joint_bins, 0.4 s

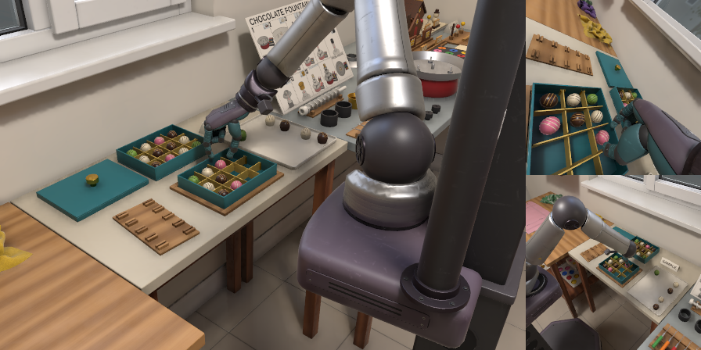R joints 56 47 25 100 43 30 -114, 520 -191 813, 7 -1 -100, 80 60 5, 17, tips 14 24 125, 15 69 126, 6 44 66, -10 41 60, -21 41 54. Torso joints 631. Camera -114 718 1430, 42 -74 -52, -86 -50 2

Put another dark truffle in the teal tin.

138 137 109 94 118 154 149 34 128 129 128 128 127 127 128 126 131 127 128 132 128 127 130 128
